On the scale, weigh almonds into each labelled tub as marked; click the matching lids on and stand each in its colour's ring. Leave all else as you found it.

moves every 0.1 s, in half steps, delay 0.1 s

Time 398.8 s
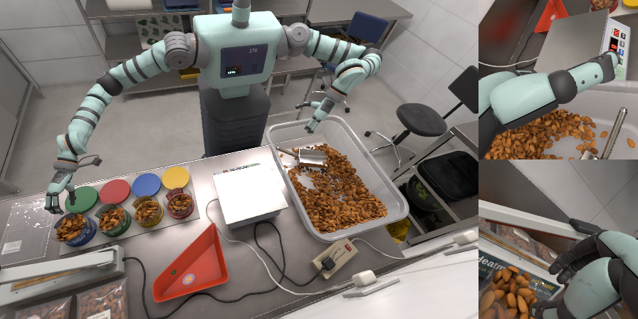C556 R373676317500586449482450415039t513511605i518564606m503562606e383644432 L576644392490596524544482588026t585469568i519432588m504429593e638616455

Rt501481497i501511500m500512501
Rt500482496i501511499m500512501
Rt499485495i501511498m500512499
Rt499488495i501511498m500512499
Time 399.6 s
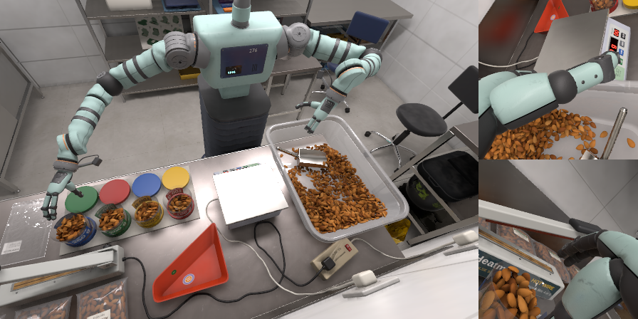C556 R373676317500586449482450415080t514477598i519590603m504591606e383644432 L576644392490596524544482588026t585469568i519432588m504429593e638616455

Ri501508496m500512496
Ri500506496m500511495
Ri500507495m500511494
R503494504i500507495m500509495
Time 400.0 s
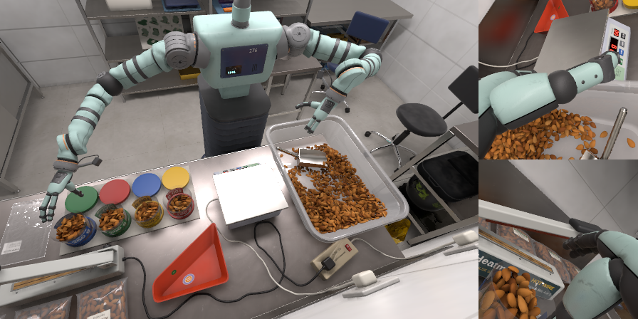C556 R373676317500586449482450415080t514477597i520601598m504605602e383644432 L576644392490596524544482588026t585469568i519432588m504429593e638616455

Rt500500501i501508494
Ri501509493m500504498
Ri501508493m500503498
Rt499496498i501506495m500503499
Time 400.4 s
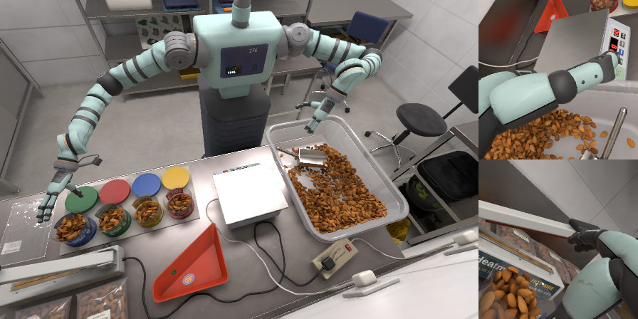C556 R373676318500586449482450415080t514481600i521610592m504614597e383644432 L576644392490596524544482588026t585469568i519432588m504429593e638616455

R508498506503500499500m500501500
R540500528513506498500m500501500
R570498551520512497500i500501499
R581496561524514497500i500502498
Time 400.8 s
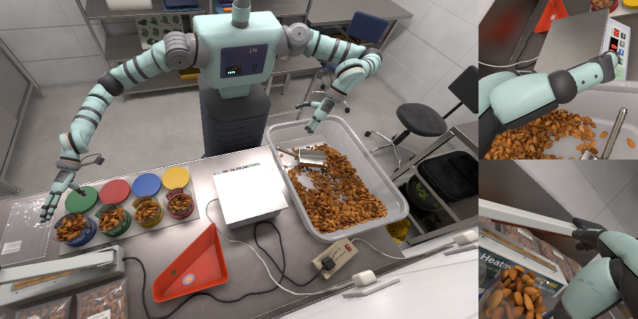C556 R376676320500588453480454413080t514479599i522616586m504617596e384646434 L576644392490596525544482588026t585469568i519432588m504429593e638616455

R581496564524514497500
R583498565524514497500
R584502563527514496500i500501499
R582502562528514494500t500498499
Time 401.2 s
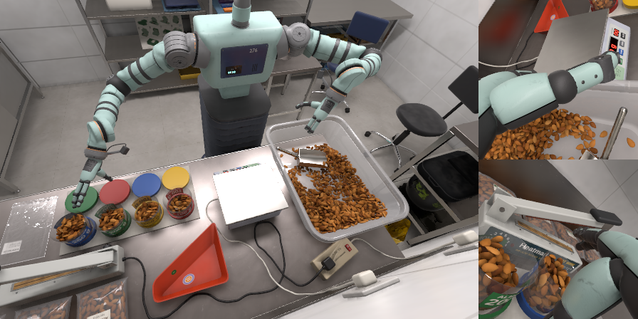C556 R394677334498595469470470410080t514479599i522618585m504617596e386652440 L576644392490596525544482588026t585469568i519432588m504429593e638616455

R582500562527514496500
R584500563527514496500
R581504561525514495500
R563524547521510495500
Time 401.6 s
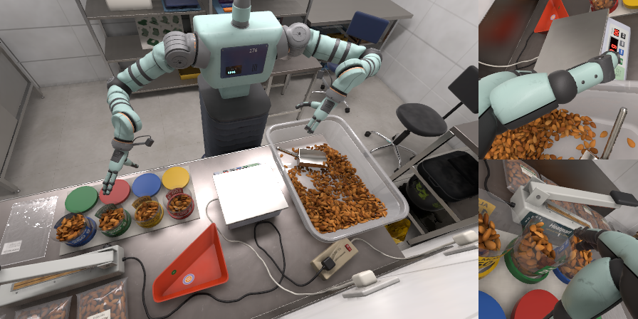C556 R412678348498599488459489410080t514479599i522619584m504617596e387653438 L576644392490596525544482588026t585469568i519432588m504429593e638616455

R544546533515506497500
R522568518
R507576508
R501550503
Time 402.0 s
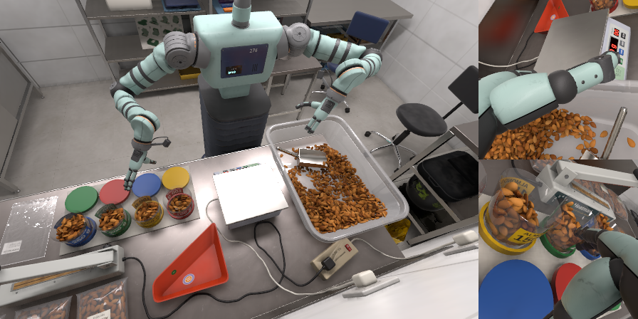C556 R422688355500600499453499411080t514478599i522619584m504617596e390657437 L576644392490596524544482588026t585469568i519432588m504429593e638616455

hold
hold
hold
R500522500502502501500e501502498
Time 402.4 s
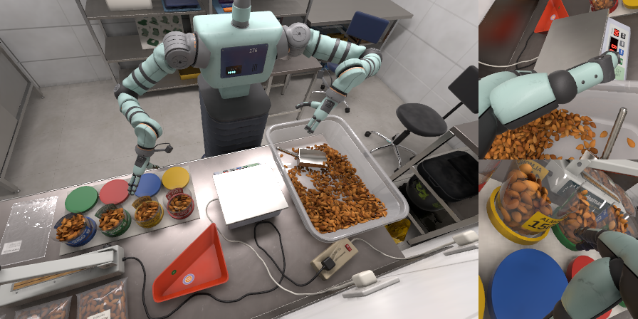C556 R422694355500600499454499411080t514478598i522619584m504617596e391660439 L576644392490596524544482588026t585469568i519432588m504429593e638616455

R498546499503502499500e506510501
R498550499
R499542502
R499524502
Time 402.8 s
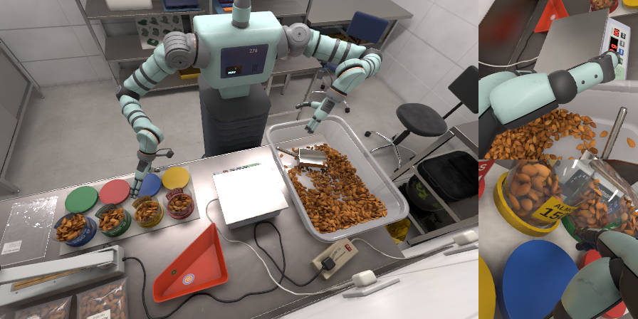C556 R422701355500600501453501412080t514478598i522619584m504617596e392662439 L576644392490596525544482588026t585469568i519432588m504429593e638616455

hold
hold
hold
Rt499509504m500494504
Rt497508504
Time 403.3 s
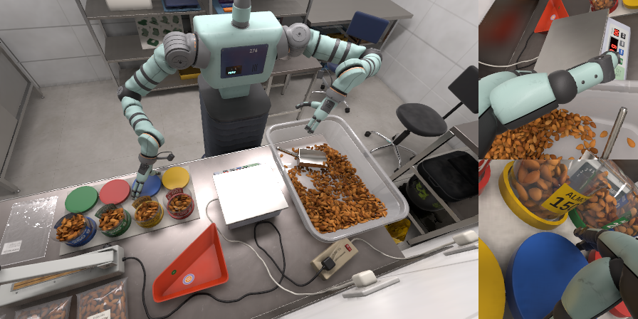C556 R422706355500600501453501412080t514478598i522619584m504617596e393663440 L576644392490596524544482588026t585469568i519432588m504429593e638616455

Rm500494504
Rt498505502m500495503
Rt499506502m500494503
Rt499506502
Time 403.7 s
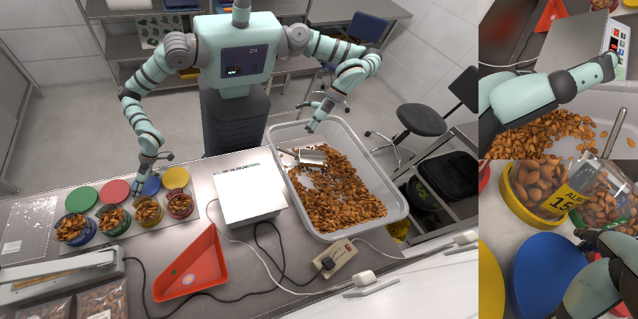C556 R422706355500600501453501412080t511485601i522619584m504612599e393663440 L576644392490596524544482588026t585469568i519432588m504429593e638616455

hold
Rt501505502
Rt502505502
hold
hold
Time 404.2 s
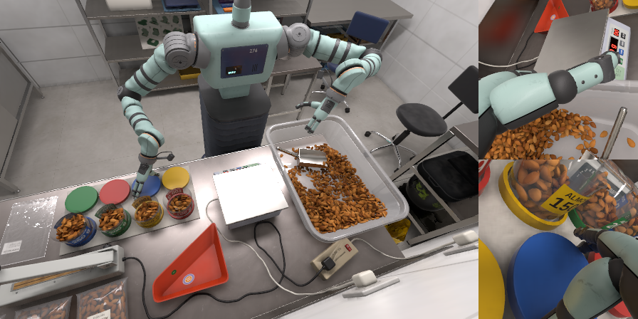C556 R422706355500600501453501412080t512485602i522619584m503611600e393663440 L576644392490596524544482588026t585469568i519432588m504429593e638616455

hold
R501496503
hold
R500496500
R500494500
hold
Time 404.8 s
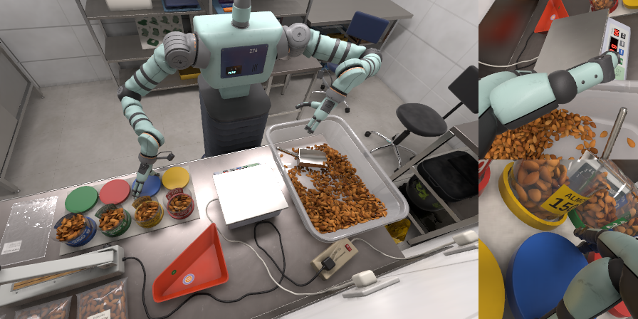C556 R422706355500600501453501412080t513486602i522619584m503611600e393663440 L576644392490596524544482588026t585469568i519432588m504429593e638616455

R501490503
R501486503
R499480502
R499476502
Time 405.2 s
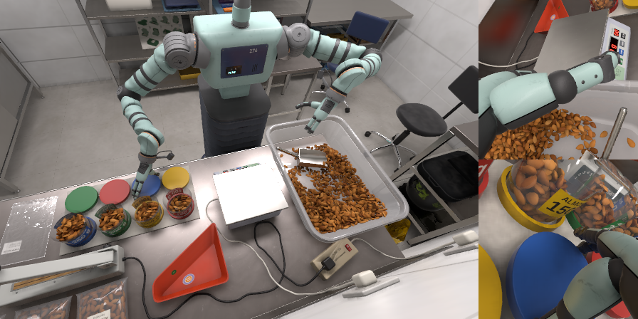C556 R422704355500600500453501412080t513486602i522619584m503611600e393662439 L576644392490596524544482588026t585469568i519432588m504429593e638616455

R501480503
hold
hold
R499498502
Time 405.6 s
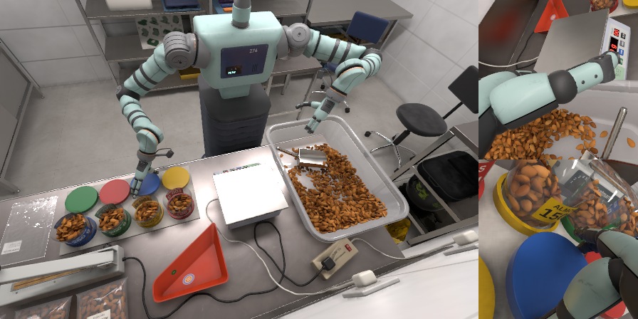C556 R422701355500600501453501412080t513486602i522619584m503611600e392661439 L576644392490596524544482588026t585469568i519432588m504429593e638616455

R499492502
R499460502
R499426502
R499412502
R497416496e481466472
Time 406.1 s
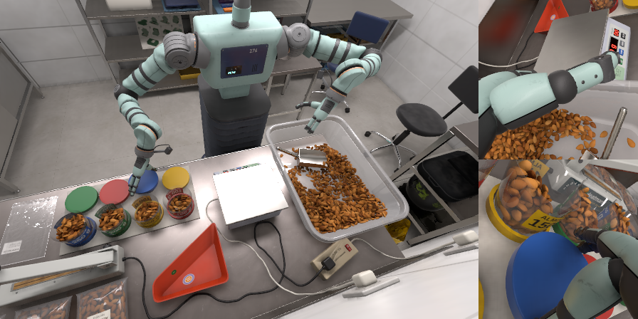C556 R421693355500600500453500412080t513486602i522619584m503611600e391659437 L576644392490596524544482588026t585469568i519432588m504429593e638616455

R476440476503500499500
R451466451504500500500
R433484435505500498500
R424492425505500498500
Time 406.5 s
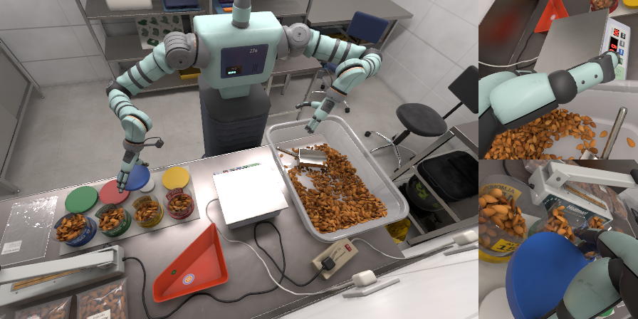C556 R416680349501600502453502412080t513486602i522619584m503611600e388652431 L576644392490596524544482588026t585469568i519432588m504429593e638616455

R421496424505500498500
R421498424504500497500
R422498422503500499500
R422498422504500500500
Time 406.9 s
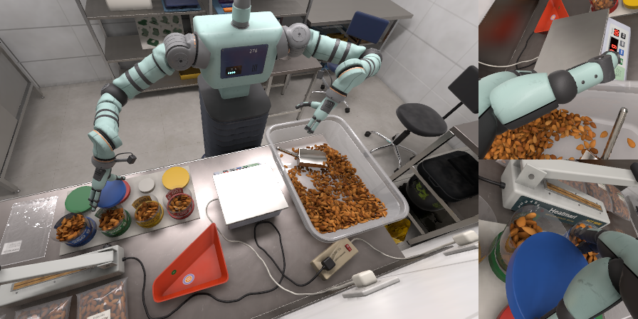C556 R399680333503600507453508412080t513486602i522619584m503611600e389648421 L576644392490596524544482588026t585469568i519432588m504429593e638616455

R422498422504500500500
R423498423503500499500
R428500427502500501500
R435502438502500501500
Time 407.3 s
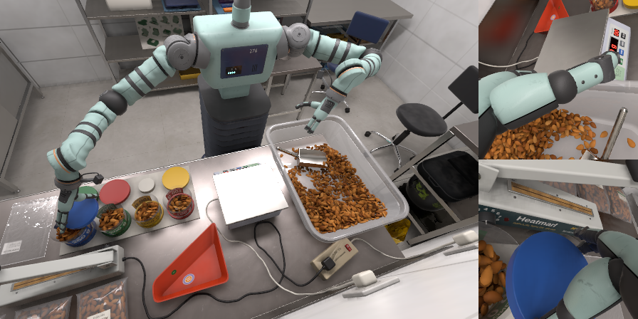C556 R382680315506599512454513412080t513486602i522619584m503611600e396643404 L576644392490596524544482588026t585469568i519432588m504429593e639616455

R462502466
R490498490500498504500
hold
R502496505499500502500
